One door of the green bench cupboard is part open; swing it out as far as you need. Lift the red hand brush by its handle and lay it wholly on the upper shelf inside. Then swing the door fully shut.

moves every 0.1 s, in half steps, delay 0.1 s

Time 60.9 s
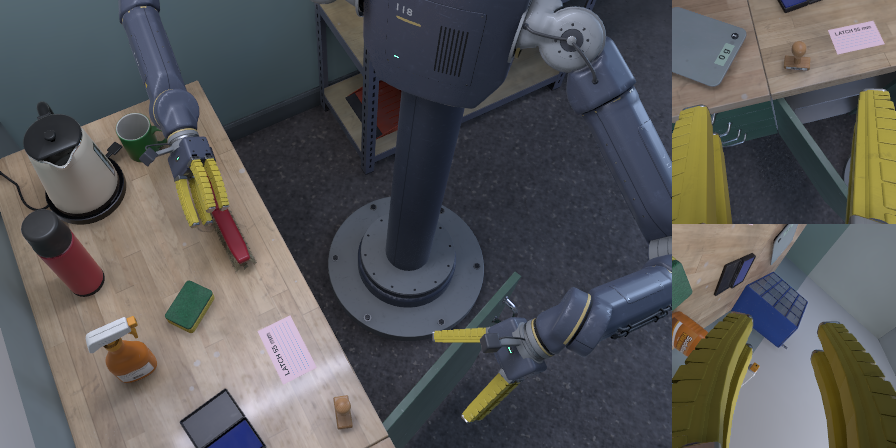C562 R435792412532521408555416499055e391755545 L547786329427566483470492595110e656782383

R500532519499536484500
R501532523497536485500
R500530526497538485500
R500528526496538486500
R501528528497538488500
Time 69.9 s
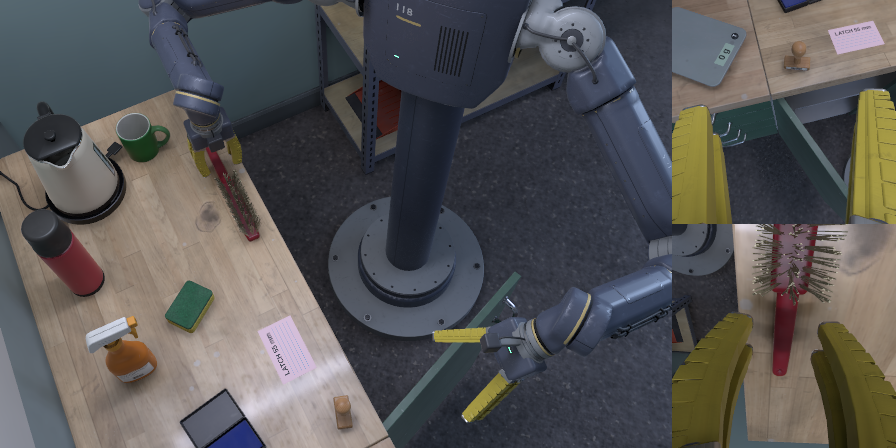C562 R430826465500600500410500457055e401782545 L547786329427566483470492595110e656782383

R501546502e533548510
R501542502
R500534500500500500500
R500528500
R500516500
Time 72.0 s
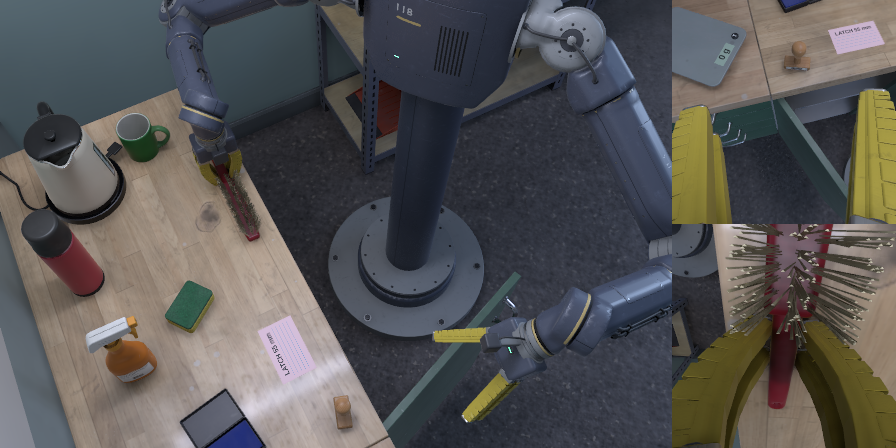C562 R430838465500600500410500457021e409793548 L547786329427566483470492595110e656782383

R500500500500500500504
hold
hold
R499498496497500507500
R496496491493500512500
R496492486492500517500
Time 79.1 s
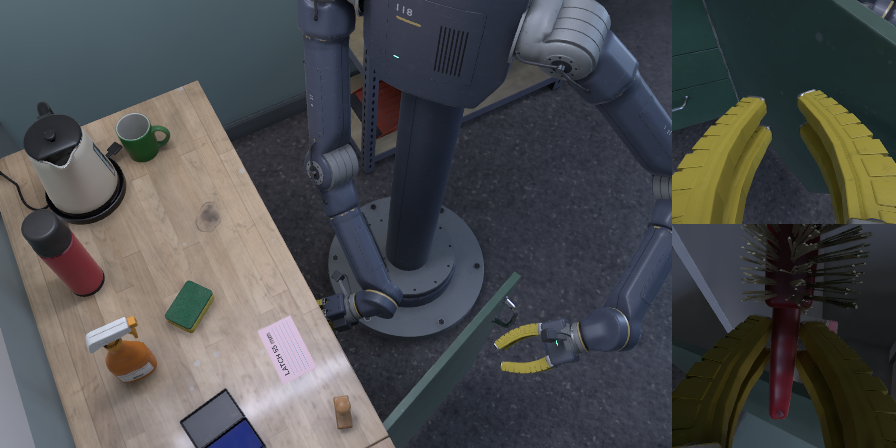C562 R469910396412545487454411504021e494831466 L587864362416553494483483597025e679806436

R443514456502470492500
R448516460502472492500
R455520465502476492500
R459524470503478491500
R465528475503482491500
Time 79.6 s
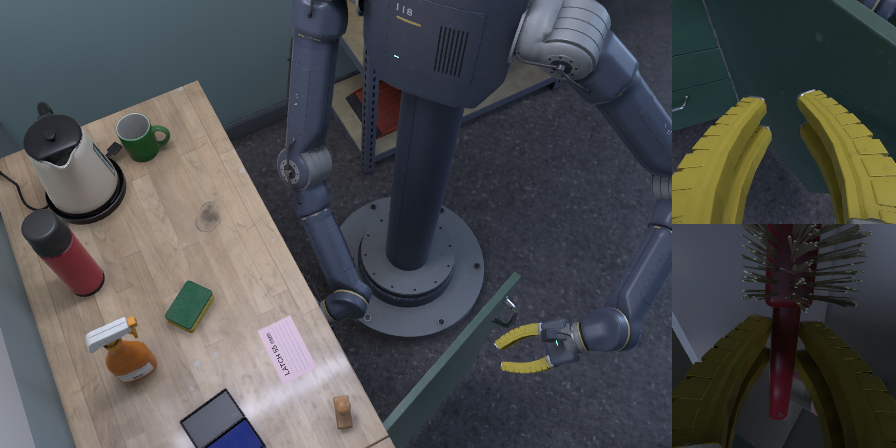C562 R456915386420551469449414489021e479829466 L587864362416553494483483597025e679806436

R469530478503486491500
R476530482503490491500
R481528486502494492500
R487530492502496492500
R490528492502496492500
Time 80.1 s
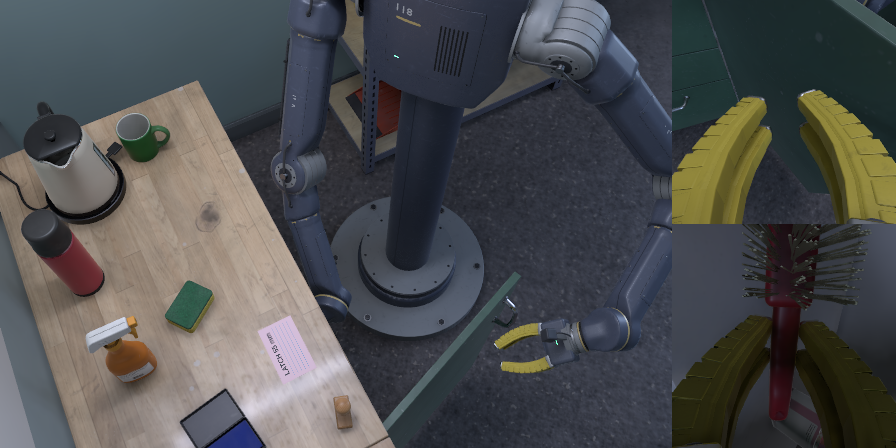C562 R449923382427558463445419481021e475826461 L587864362416553494483484597025e679806436

R493526493503498493500
R493522497501500494500
R499514498
hold
R500500500502500499500
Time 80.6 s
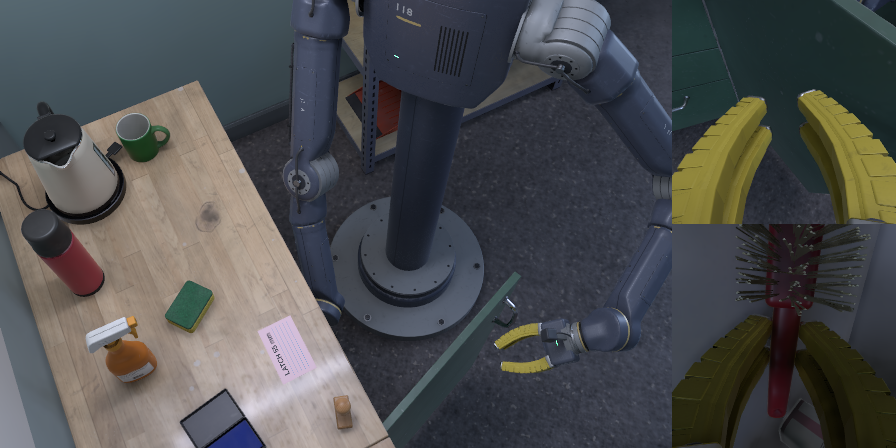C562 R447928381430562463442421479021e483824456 L587864362416553494483484597025e679806436

hold
hold
R500500500501500502515
hold
hold
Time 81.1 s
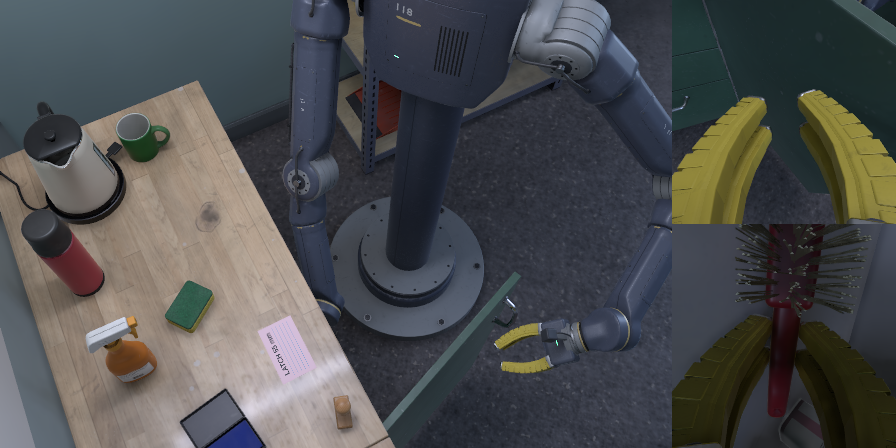C562 R447928381430562463442422479021e483824455 L587864362416553494483484597025e679806436

R500500500
hold
hold
hold
hold
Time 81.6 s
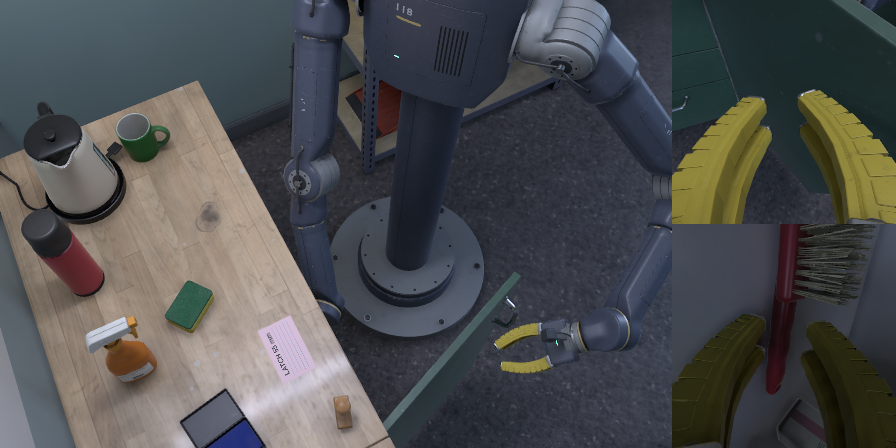C562 R447928380430562464442421478034e483824455 L587864362416553494483484597025e679806436

R514492507
R529480515
R542462525501500502500e432520556
R556448528502500503500
R568434534504502507500
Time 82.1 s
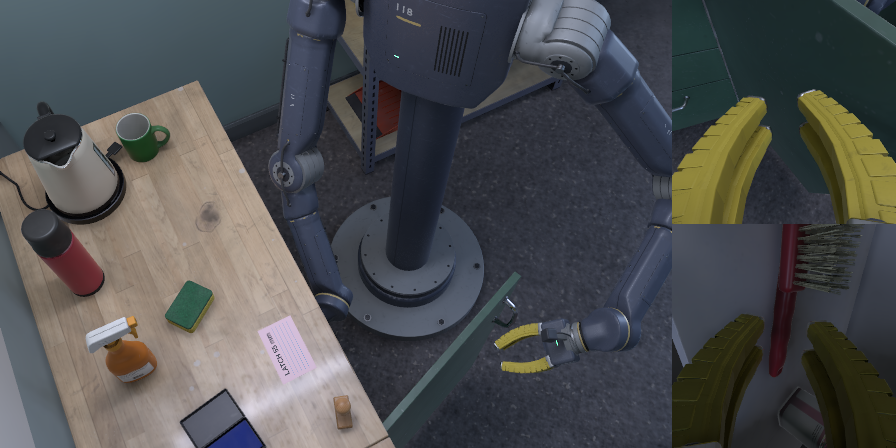C562 R453922384430562464442421478036e474826462 L587864362416553494483483597025e679806436

R571424540507504510500
R573416538508506516500
R570414538509506521500
R566410538509504518500e540522536
R557406539508504516500e532520541
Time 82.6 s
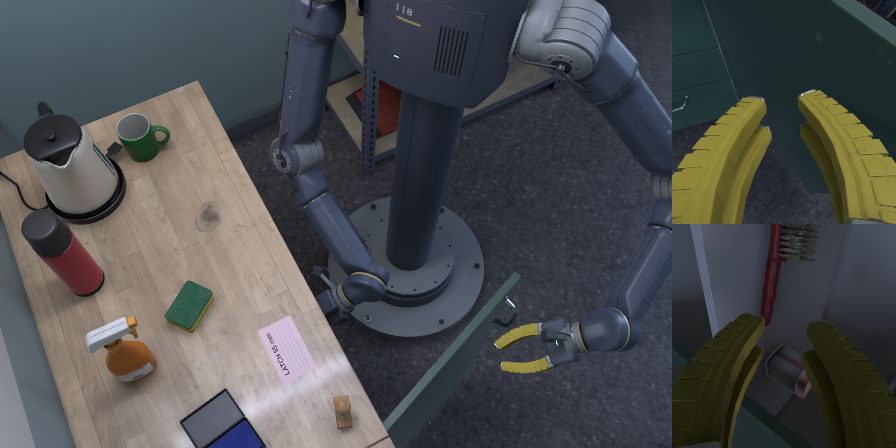C562 R470904392423557470449418475036e474832476 L587864362416553494483483597025e679806436

R548400540507500510500e522520548
R542398542503498505500e516520557
R531396544500496500500e507516558
R528396544499494498500
R524394544498492497500
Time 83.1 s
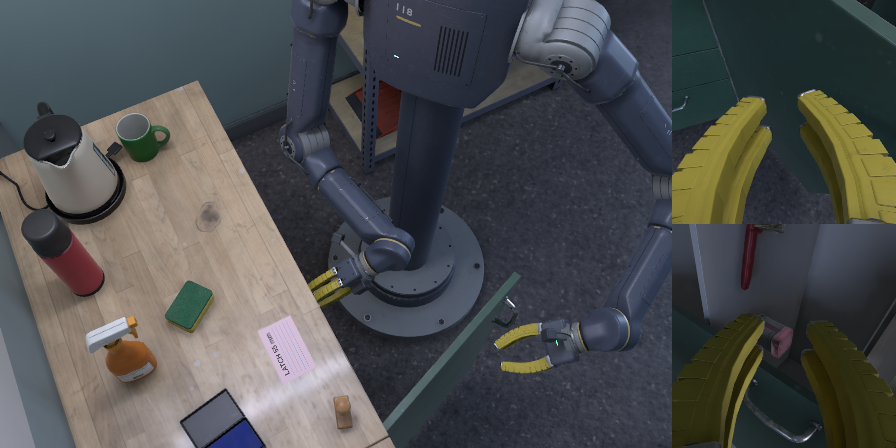C562 R482876404421554471453417470036e478837489 L587864362416553494483483597025e679806436

R521394543497492495500
R518392543496492493500e510508544
R518392543496492491500
R517394544496490491500e536510544
R514398543496490491500e554510546
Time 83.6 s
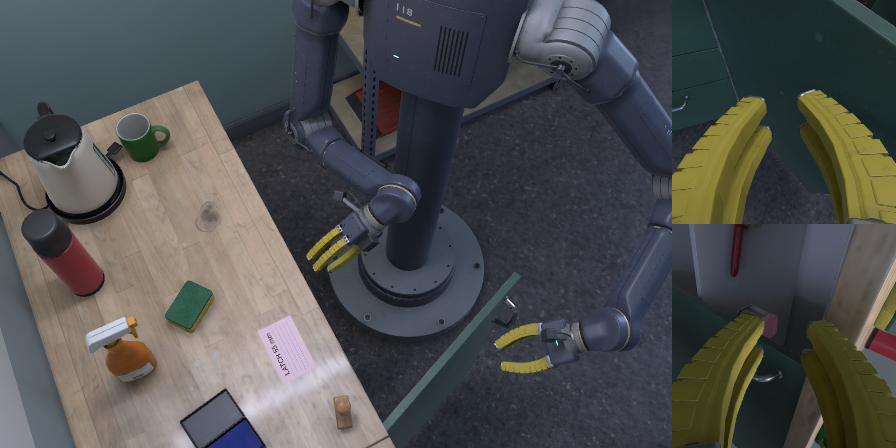C562 R488849415429560463449420468036e480840501 L587864362416553494483483597025e679806436

R510414537496492493500e551508534
R506436524496496493500e539504520
R503464515e523502509
Re509500503
hold
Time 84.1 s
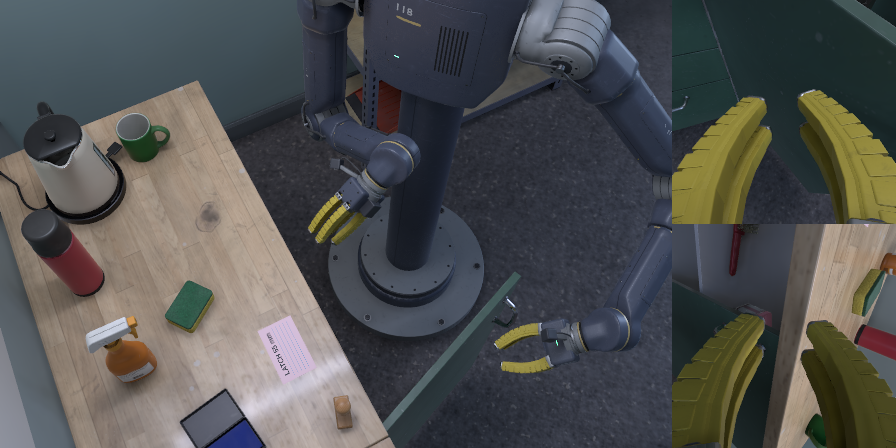C562 R490833421435563457446422468036e490842509 L587864362416553494483483597025e679806436

hold
L484500513
L470500527
L460500538
L460498541
